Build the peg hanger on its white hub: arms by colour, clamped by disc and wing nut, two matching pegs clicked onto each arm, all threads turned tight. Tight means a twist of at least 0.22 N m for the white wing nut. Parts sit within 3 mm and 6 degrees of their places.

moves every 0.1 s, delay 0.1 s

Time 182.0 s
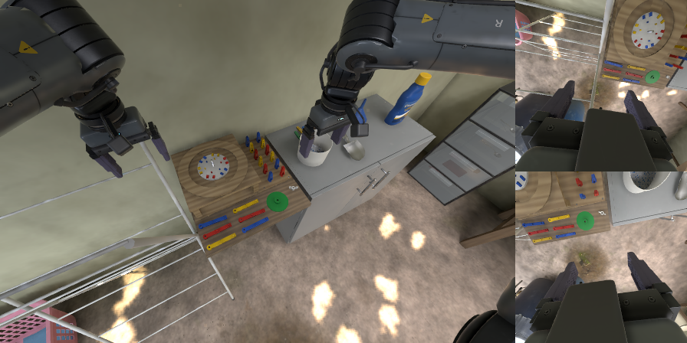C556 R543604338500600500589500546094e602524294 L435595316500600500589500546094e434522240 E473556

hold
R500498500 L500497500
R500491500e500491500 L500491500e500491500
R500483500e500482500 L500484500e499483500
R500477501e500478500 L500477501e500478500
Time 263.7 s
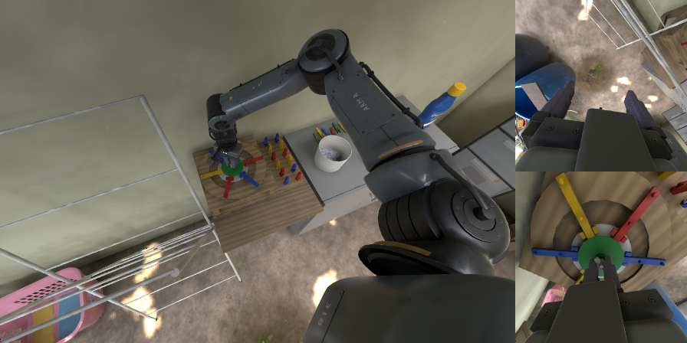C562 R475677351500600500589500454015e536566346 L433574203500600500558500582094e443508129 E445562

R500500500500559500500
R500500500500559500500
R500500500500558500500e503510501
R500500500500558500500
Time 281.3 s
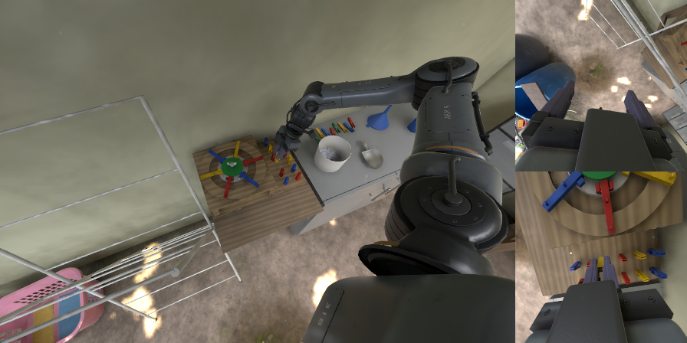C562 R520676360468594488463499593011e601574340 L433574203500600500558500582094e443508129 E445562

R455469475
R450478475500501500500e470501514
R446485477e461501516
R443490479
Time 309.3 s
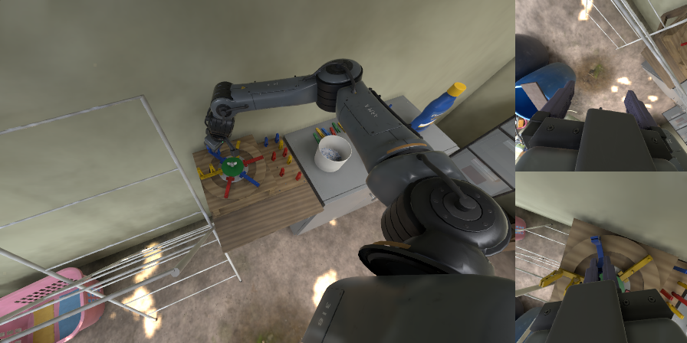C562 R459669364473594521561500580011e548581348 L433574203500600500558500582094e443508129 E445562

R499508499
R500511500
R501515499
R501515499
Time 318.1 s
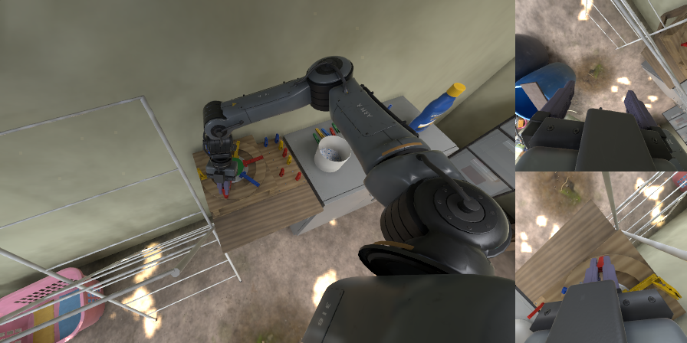C562 R471672318496594465401501513011e542579347 L433574204500600500558500582094e443508129 E445562

R500515500
R501511500502500501500
hold
hold
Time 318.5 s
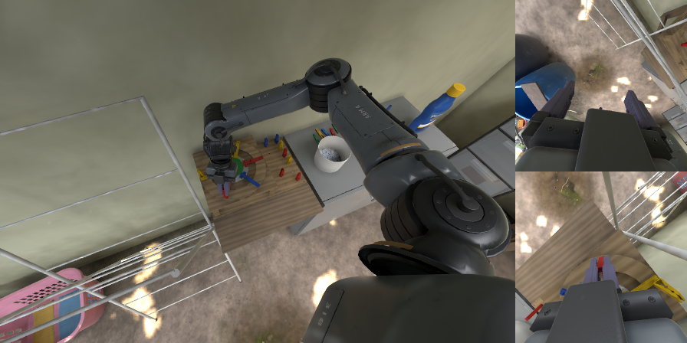C562 R471673318496594465401500513011e542580347 L433575204500600500558500582094e442508128 E445562

R501504500
R501498500
R500497500501500500500
R500497500
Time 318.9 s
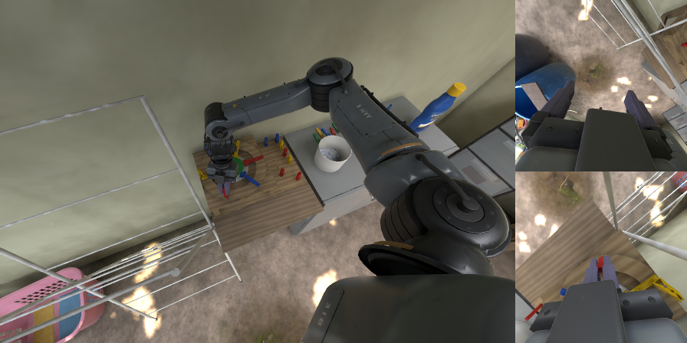C562 R471672318495594466401500513011e543580347 L433574203500600500558500582094e443508129 E445562

hold
hold
R500501500
R500502500500500500519
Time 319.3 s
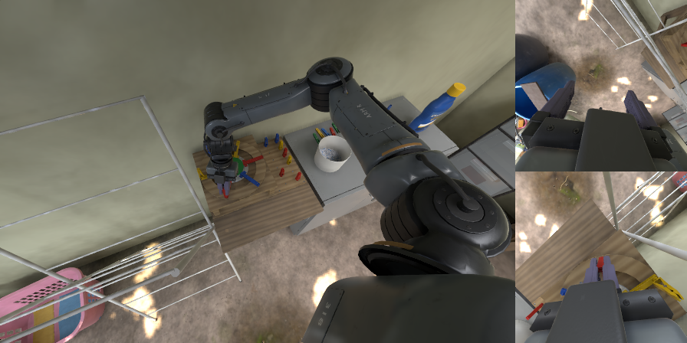C562 R471672318495594466401500513011e543580347 L433574203500600500558500582094e443508129 E445562

hold
hold
hold
hold
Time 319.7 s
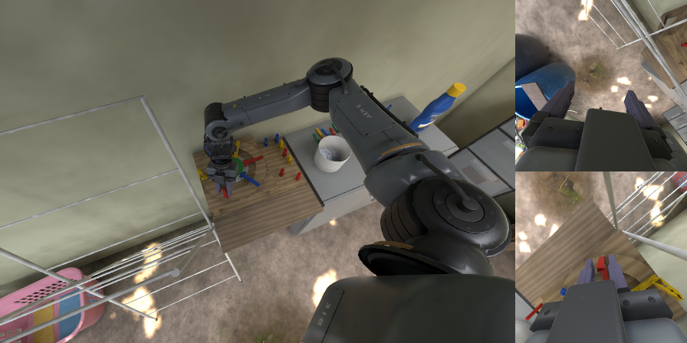C562 R471673318495594466401500513030e543580347 L433574203500600500558500582094e443508129 E445562

hold
R500499500
R500490500500501500500
R500478501500502500500
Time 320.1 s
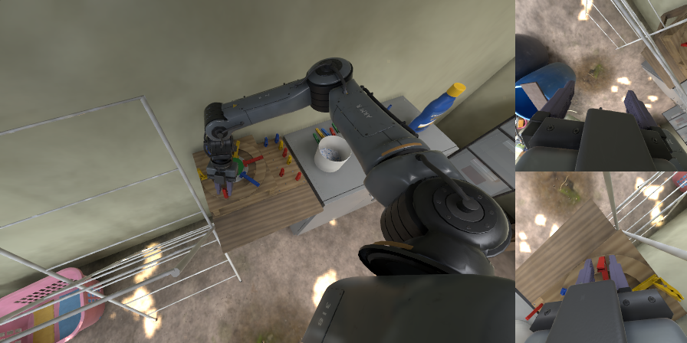C562 R471672318495594466401500513030e543580347 L433574203500600500558500582094e443508129 E445562

R502464503500506500500
R508456506500512500500
R524463515500517500500e543483506
R541478525500521499500
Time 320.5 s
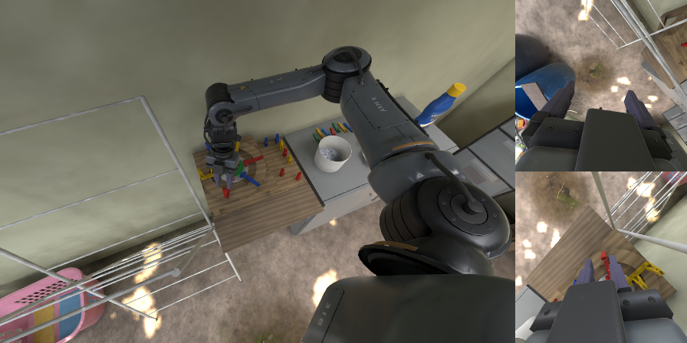C562 R474656320490594467404499526030e549574349 L433574203500600500558500582094e443508129 E445562

R550500530499524499500
R550519531499526500500
R549530530500526500500
R548534529500526500500
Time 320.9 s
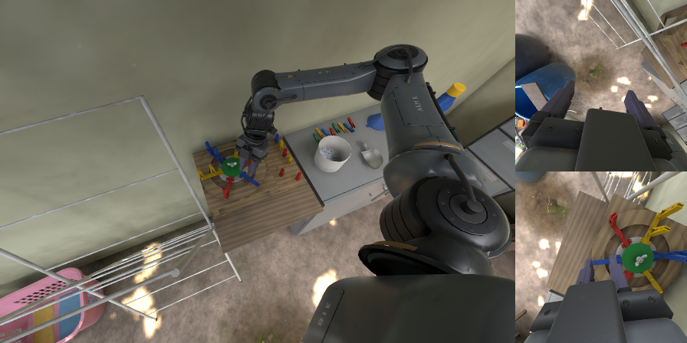C562 R495658333480594472420500560030e577573348 L433574203500600500558500582094e443508129 E445562

R546537529500526500500
R545538529500524500500
R542539527500521500500
R539537525501517500500
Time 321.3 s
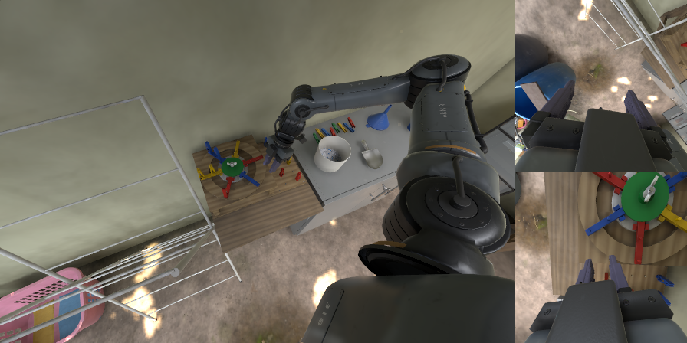C562 R515674346471594482448501585030e597574342 L433574203500600500558500582094e443508129 E445562

R531532519501511500500
R523526514500506500500
R513518508
R505511503
